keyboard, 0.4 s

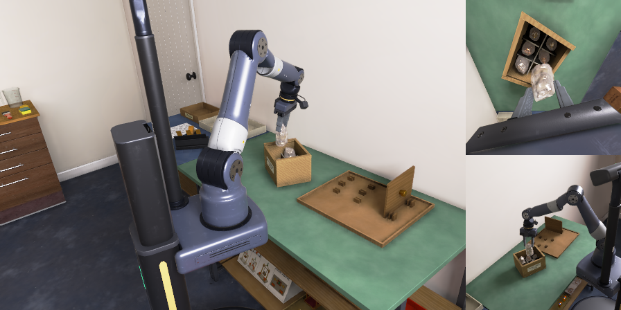R 152 550 1379, -20 97 15, -56 1 -83, 43. Base. Camera 782, -4 43 90, 100 9 0

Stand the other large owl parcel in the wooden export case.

> a19 f12 w43 x11
